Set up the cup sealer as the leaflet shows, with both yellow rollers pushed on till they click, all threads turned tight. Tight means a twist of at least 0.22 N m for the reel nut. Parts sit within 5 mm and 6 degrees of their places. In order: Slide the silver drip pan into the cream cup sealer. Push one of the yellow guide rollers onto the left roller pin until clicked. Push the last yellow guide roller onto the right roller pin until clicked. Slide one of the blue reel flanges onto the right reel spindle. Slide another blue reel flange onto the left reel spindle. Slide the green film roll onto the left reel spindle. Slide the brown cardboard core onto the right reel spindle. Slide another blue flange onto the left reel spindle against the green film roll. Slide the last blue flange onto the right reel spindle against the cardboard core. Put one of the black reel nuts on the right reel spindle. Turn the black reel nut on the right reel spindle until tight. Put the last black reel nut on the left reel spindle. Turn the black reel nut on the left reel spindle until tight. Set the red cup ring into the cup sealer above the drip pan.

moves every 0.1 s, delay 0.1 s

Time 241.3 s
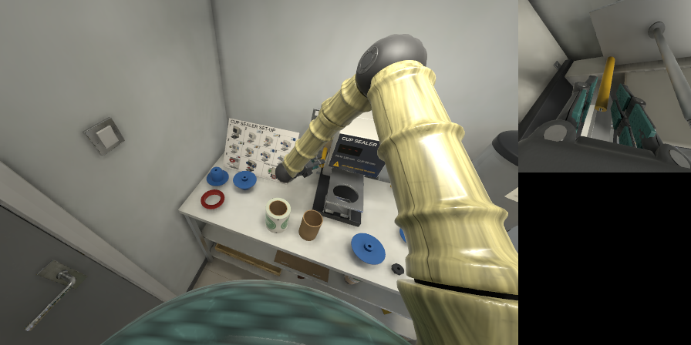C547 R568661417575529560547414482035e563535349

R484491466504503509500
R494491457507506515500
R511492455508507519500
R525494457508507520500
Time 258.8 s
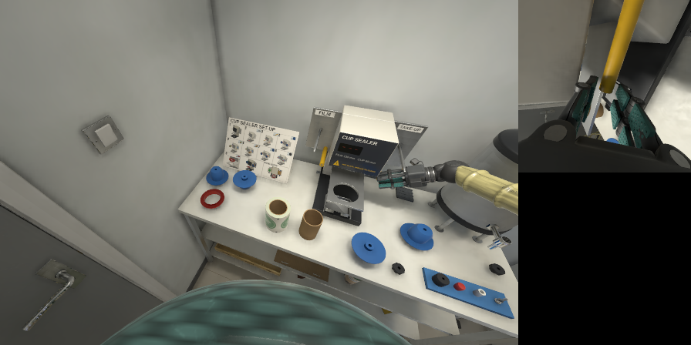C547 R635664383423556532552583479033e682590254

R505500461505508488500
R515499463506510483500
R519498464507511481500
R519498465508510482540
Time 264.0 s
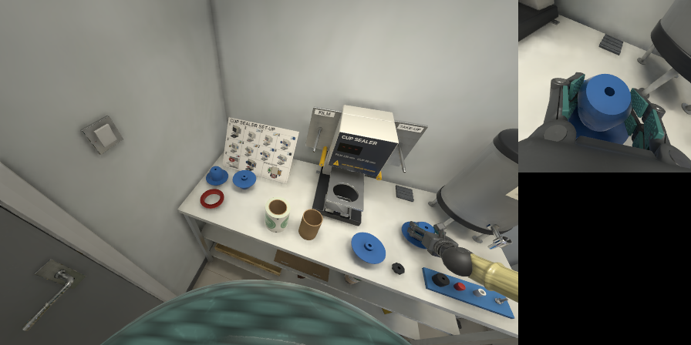C547 R676695346527558577596491473074e683590207

R488468496496483484500
R485469497496482483500
R483470497496482482500
R482471497497482481500
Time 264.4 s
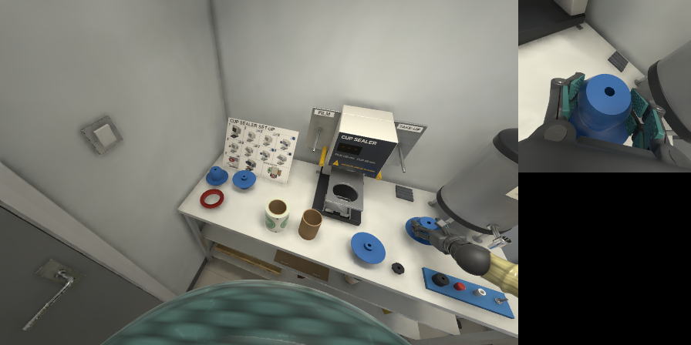C547 R670682345520557580594466500074e680587198

R481472498497481481500
R481474499496481481500
R482476500496482481500
R483478501497482481500
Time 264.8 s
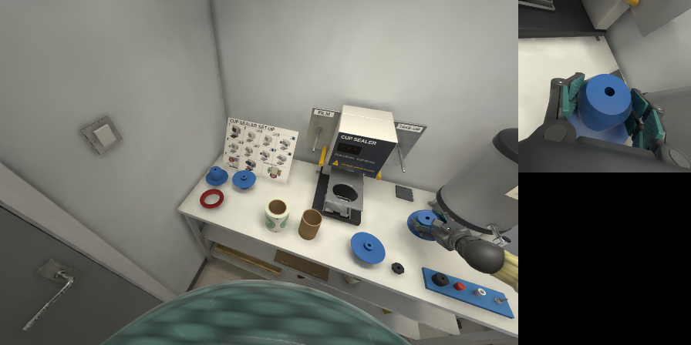C547 R662670344514557581576442528074e679581194

R483478502497482480500
R483479502496482481500
R484481503496482481500
R484482503496482481500
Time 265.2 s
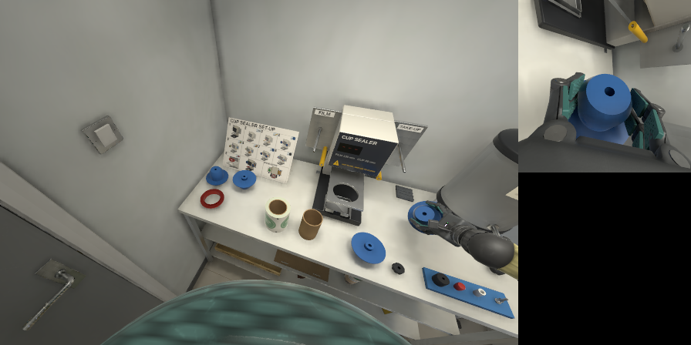C547 R655660345507558581541424551074e681574194

R485482504496482481500
R486483505496482482500e501480509
R485483506496481482500e501482509
R483484506496481483500e501485508
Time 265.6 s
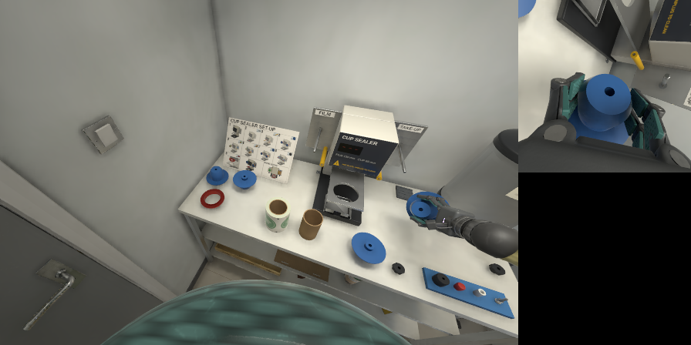C547 R648653347501562578503422562074e681567197

R483484507497481483500e501486509
R484484508497481483500
R484485509497481484500
R485486510498481484500
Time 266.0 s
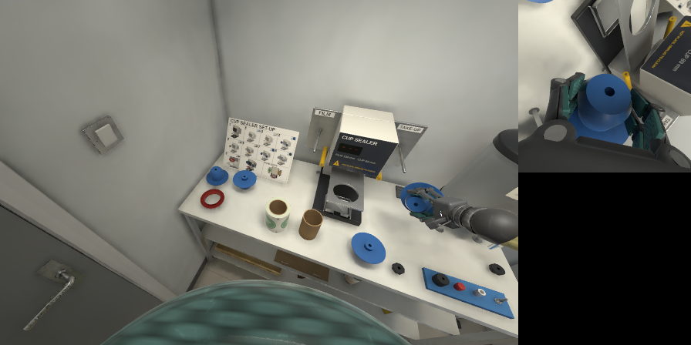C547 R643647350496566575471427562074e682561202

R487488511498480484500
R489488512498480485500
R490489513499480486500
R491491514500480487500
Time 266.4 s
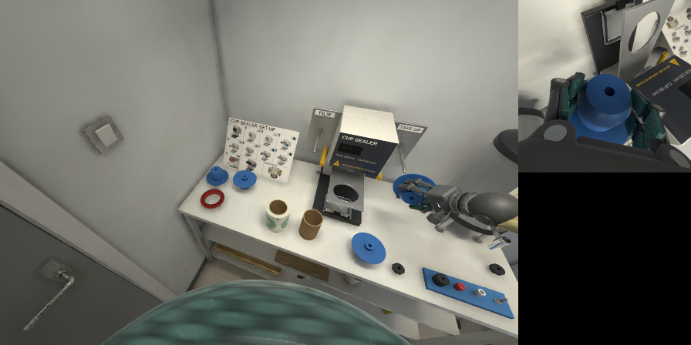C547 R638642355489569571438439550074e682560208

R494493515501482489500e503513511
R498494514501486491500
R500497510501490494500
R501499506501494496500
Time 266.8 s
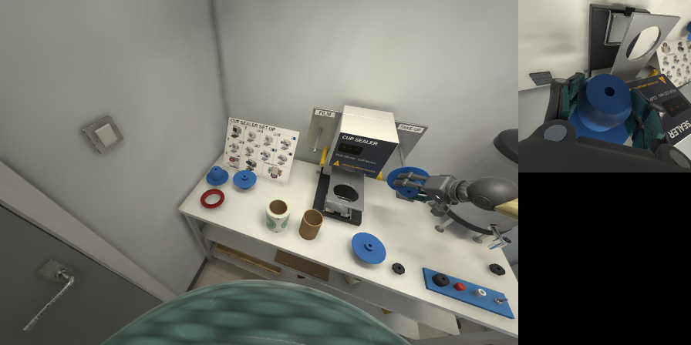C547 R636640361483571568421448533074e683565212

R500498503501497498500e501507500
R499498501500499499500
hold
hold
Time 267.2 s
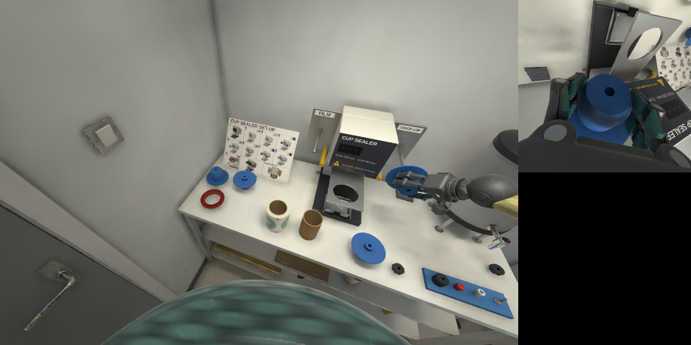C547 R637641362482571568419450531074e684567213

hold
hold
R499499500
R500499502
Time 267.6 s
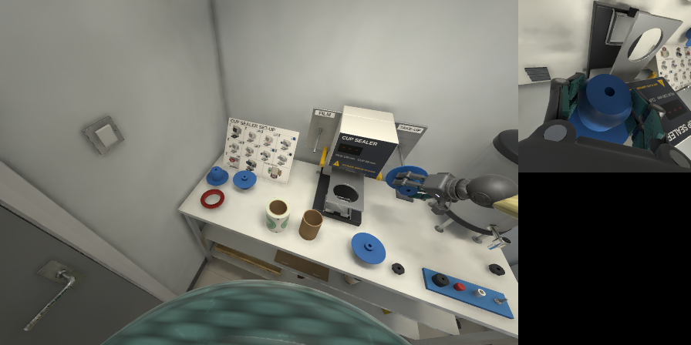C547 R637641362482571568419450531074e684567213

R501499504499499500500
R501499505
R501499505
R501499505
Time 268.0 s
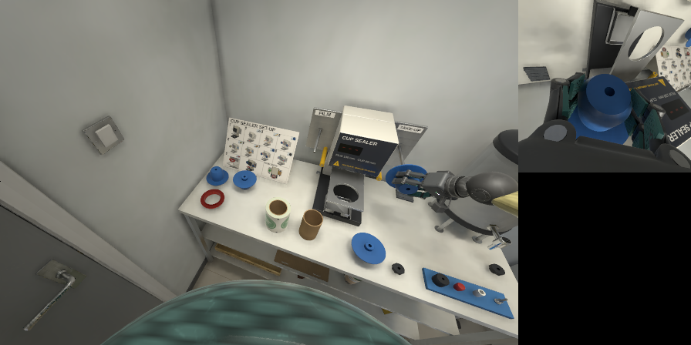C547 R638641365481571567419450531074e684569214

R501499505
R501499505
R501500505
R501500505
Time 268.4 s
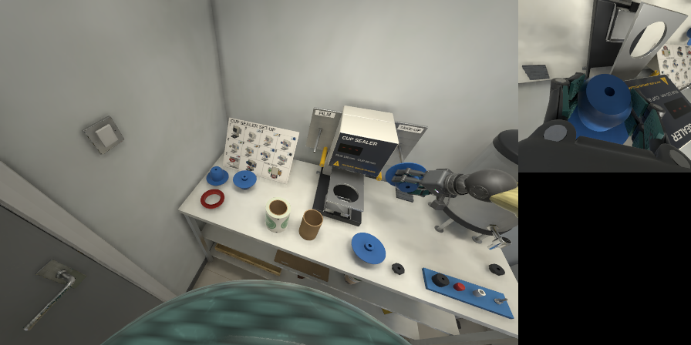C547 R639641367481572567419450531074e685571216

R501499505
R501498505
R501499505
R501499505
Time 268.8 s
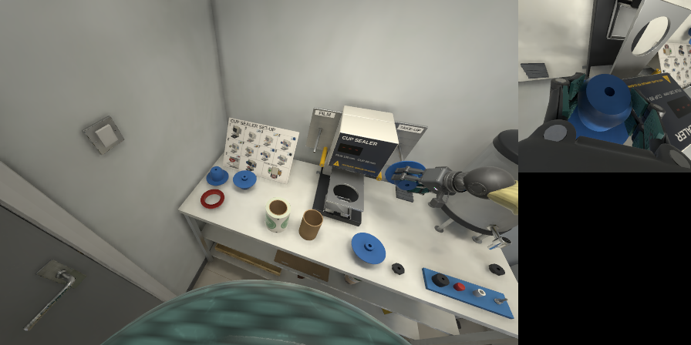C547 R639641369481571567419450531074e685573218

R502499505
R501499505
R501499505
R501499504
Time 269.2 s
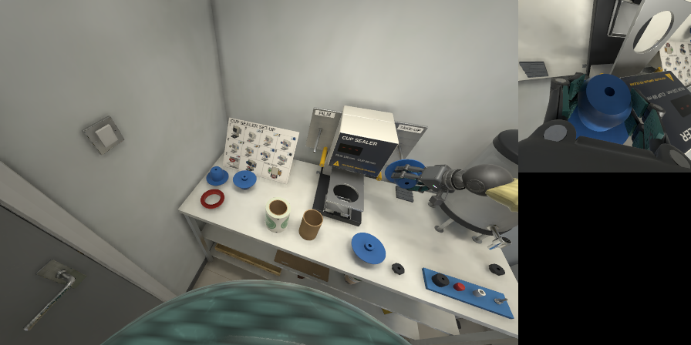C547 R640641371481572567419450531074e685575220

hold
R500499501
hold
R499499500
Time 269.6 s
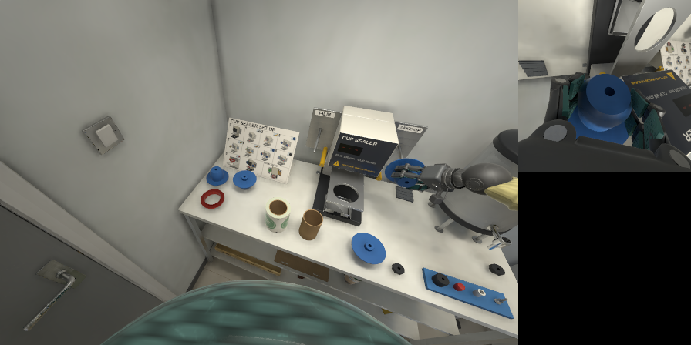C547 R641641372481571567419450531074e685575220

R499499502
R503499509
R507499518
R509499527
R512500533500501500500
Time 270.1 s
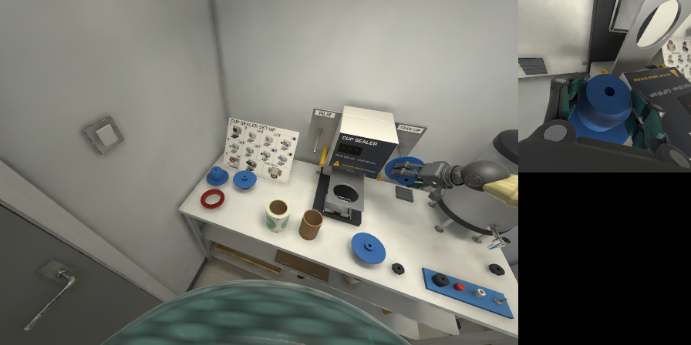C547 R643641378481572567419450530074e685580226

R513499534
R512499534500501500500
R512499533
R512499532
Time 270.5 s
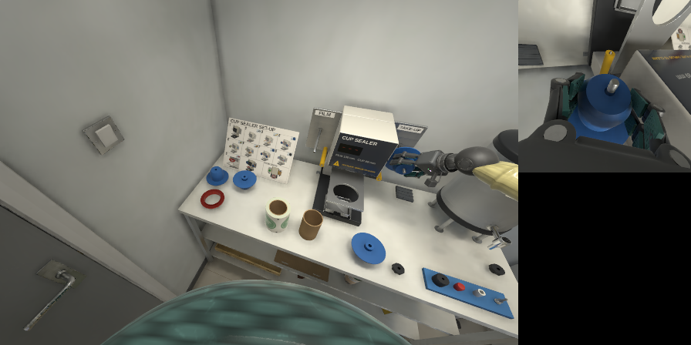C547 R649641393481572567419450531074e684590239

R511499529
R509500524
R506499517
R504499512
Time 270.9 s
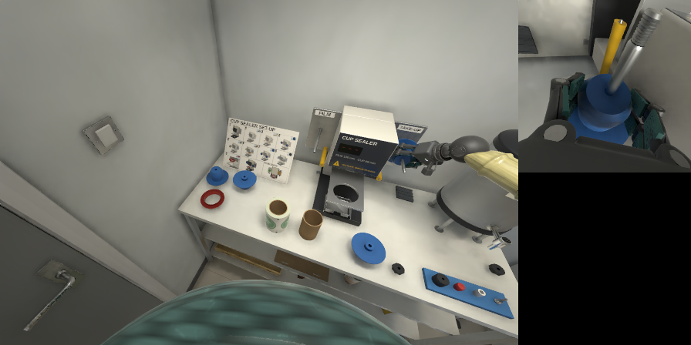C547 R653641405481572567419450531074e683595248

R503499509500501500500
R502499507
hold
hold
